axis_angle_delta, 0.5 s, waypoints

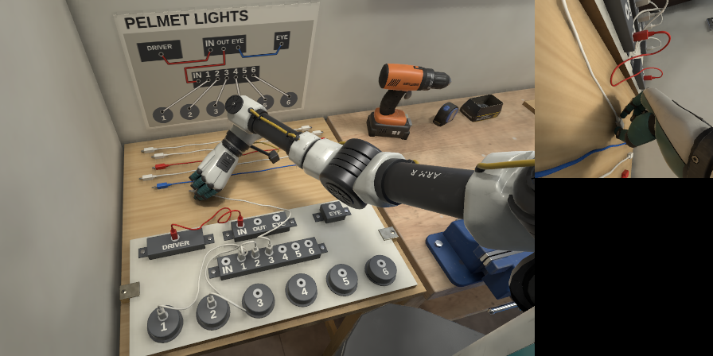R 554 -364 14, 62 20 -76, -25 97 5, 9, tips 15 30 124, 15 64 125, 6 43 74, -10 40 66, -21 39 59. Base. Camera 206 76 677, 24 -62 -74, -92 -40 4

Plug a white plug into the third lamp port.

position: 0.1 0.0 -0.1; rotation: -0.60 0.37 -0.71 0.1; gripper: 0.0; thumb: 0.0 0.7 0.0; index: 0.0 -0.9 0.0; middle: 0.0 0.0 0.0; ring: 0.0 0.0 0.0; little: 0.0 0.0 0.0
base: 0.0 0.0 0.0
